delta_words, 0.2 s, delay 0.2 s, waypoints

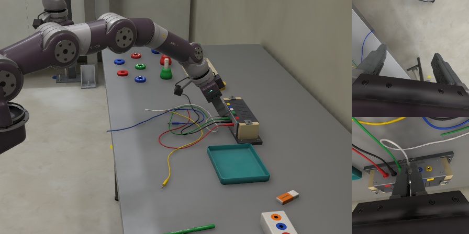R 168 667 1350, 50 86 9, -18 0 98, 10. L -335 514 1355, 0 100 0, -86 0 51, 94. Camera 727, 2 46 89, 100 -3 0

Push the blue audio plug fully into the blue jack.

R left 25 up 30 tipnear 16 ccw 28 tipleft 1 L right 0 tipaway 0
